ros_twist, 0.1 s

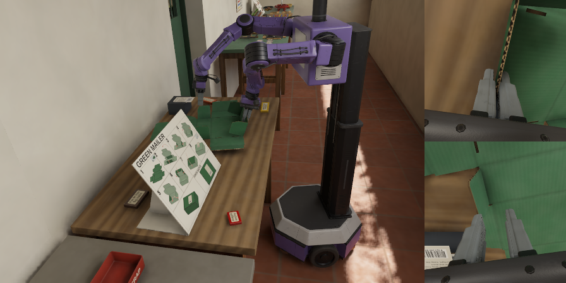R 623 -148 113, 13 0 -99, 2 100 0, 30. L 392 -7 51, 27 0 -96, 96 -2 27, 8. Base. Camera 516 1535 781, 3 -88 -48, -100 1 -8

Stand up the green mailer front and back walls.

right_twist: {linear: {x: 0.040, y: 0.003, z: -0.005}, angular: {x: -0.01, y: -0.13, z: -0.01}}
right_gripper: {position: 0.030}
left_twist: {linear: {x: 0.034, y: -0.001, z: 0.001}, angular: {x: 0.02, y: 0.67, z: 0.02}}
left_gripper: {position: 0.000}
cmd_vel: {linear: {x: 0.000, y: 0.000}, angular: {z: 0.00}}
